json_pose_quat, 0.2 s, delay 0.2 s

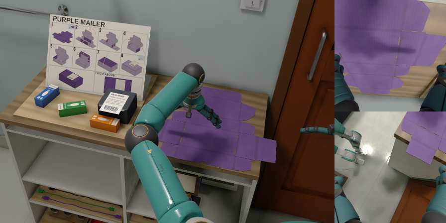R 513 -198 96, -3 51 -86, 96 26 12, 126, tips 0 -101 126, 12 101 130, -12 101 130. L 686 210 80, 16 -5 -99, 23 97 -1, 126, tips 0 102 126, 12 -102 129, -12 -102 129. Base. Camera -350 329 995, 76 -2 -64, 0 -100 4
{"right": {"position": [0.513, -0.198, 0.096], "rotation": [0.170, -0.572, -0.776, -0.204], "gripper": 0.126, "thumb": [0.000, -0.101, 0.126], "index": [0.012, 0.101, 0.130], "middle": [-0.012, 0.101, 0.130]}, "left": {"position": [0.686, 0.210, 0.080], "rotation": [0.084, 0.113, 0.990, -0.013], "gripper": 0.126, "thumb": [0.000, 0.102, 0.126], "index": [0.012, -0.102, 0.129], "middle": [-0.012, -0.102, 0.129]}, "base": [0.000, 0.000, 0.000]}

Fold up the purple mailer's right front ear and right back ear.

{"right": {"position": [0.550, -0.188, 0.073], "rotation": [0.203, -0.667, -0.674, -0.246], "thumb": [0.000, -0.103, 0.125], "index": [0.012, 0.102, 0.128], "middle": [-0.012, 0.102, 0.128]}, "left": {"thumb": [0.000, 0.103, 0.125], "index": [0.012, -0.102, 0.128], "middle": [-0.012, -0.102, 0.128]}}
